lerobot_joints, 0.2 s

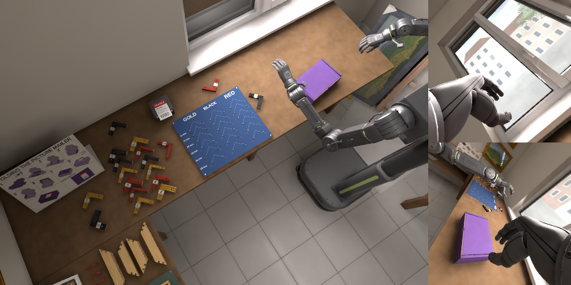R joints 70 67 -86 113 98 -37 -28, 469 -174 1049, 7 16 -98, 43 89 17, 26, tips 13 20 105, 18 58 105, 3 59 105, -10 59 103, -23 61 92. L joints 11 14 3 91 49 -10 -37, 648 274 1044, 84 -3 -54, -54 6 -84, 33, tips 13 -17 104, 18 -63 105, 3 -62 105, -10 -63 102, -23 -65 92. Torso joints 850. Base. Camera 57 1039 2444, 28 -17 -95, -53 -85 -1
{"right_j1.pos": 70.4, "right_j2.pos": 66.5, "right_j3.pos": -85.7, "right_j4.pos": 113.5, "right_j5.pos": 97.7, "right_j6.pos": -36.8, "right_j7.pos": -28.1, "right_grip.pos": 32, "right_thumb_x.pos": 12.9, "right_thumb_y.pos": 19.9, "right_thumb_z.pos": 104.6, "right_index_x.pos": 17.6, "right_index_y.pos": 58.2, "right_index_z.pos": 105.4, "right_middle_x.pos": 3.4, "right_middle_y.pos": 58.5, "right_middle_z.pos": 105.3, "right_ring_x.pos": -10.4, "right_ring_y.pos": 59.4, "right_ring_z.pos": 102.6, "right_little_x.pos": -23.2, "right_little_y.pos": 61.1, "right_little_z.pos": 91.8, "left_j1.pos": 11.4, "left_j2.pos": 13.5, "left_j3.pos": 2.6, "left_j4.pos": 90.6, "left_j5.pos": 48.7, "left_j6.pos": -10.2, "left_j7.pos": -36.6, "left_grip.pos": 41, "left_thumb_x.pos": 13.0, "left_thumb_y.pos": -16.7, "left_thumb_z.pos": 104.0, "left_index_x.pos": 17.7, "left_index_y.pos": -62.6, "left_index_z.pos": 105.5, "left_middle_x.pos": 3.3, "left_middle_y.pos": -62.3, "left_middle_z.pos": 104.9, "left_ring_x.pos": -10.2, "left_ring_y.pos": -62.8, "left_ring_z.pos": 102.1, "left_little_x.pos": -23.1, "left_little_y.pos": -64.9, "left_little_z.pos": 91.7, "t1.pos": 849.9, "forward.pos": 0.0, "left.pos": 0.0, "turn_left.pos": 0.0}

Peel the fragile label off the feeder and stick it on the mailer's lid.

{"right_j1.pos": 70.5, "right_j2.pos": 66.2, "right_j3.pos": -85.8, "right_j4.pos": 113.5, "right_j5.pos": 97.3, "right_j6.pos": -36.8, "right_j7.pos": -27.6, "right_grip.pos": 32, "right_thumb_x.pos": 12.9, "right_thumb_y.pos": 20.7, "right_thumb_z.pos": 104.5, "right_index_x.pos": 17.6, "right_index_y.pos": 58.3, "right_index_z.pos": 105.4, "right_middle_x.pos": 3.4, "right_middle_y.pos": 58.4, "right_middle_z.pos": 105.4, "right_ring_x.pos": -10.4, "right_ring_y.pos": 59.3, "right_ring_z.pos": 102.6, "right_little_x.pos": -23.2, "right_little_y.pos": 60.9, "right_little_z.pos": 91.8, "left_j1.pos": 11.4, "left_j2.pos": 14.0, "left_j3.pos": 2.4, "left_j4.pos": 90.4, "left_j5.pos": 49.1, "left_j6.pos": -10.0, "left_j7.pos": -36.5, "left_grip.pos": 41, "left_thumb_x.pos": 13.1, "left_thumb_y.pos": -16.4, "left_thumb_z.pos": 104.1, "left_index_x.pos": 17.7, "left_index_y.pos": -62.6, "left_index_z.pos": 105.5, "left_middle_x.pos": 3.3, "left_middle_y.pos": -61.6, "left_middle_z.pos": 104.2, "left_ring_x.pos": -10.2, "left_ring_y.pos": -62.7, "left_ring_z.pos": 102.1, "left_little_x.pos": -23.1, "left_little_y.pos": -64.8, "left_little_z.pos": 91.7, "t1.pos": 849.8, "forward.pos": 3.4, "left.pos": 21.0, "turn_left.pos": -0.1}
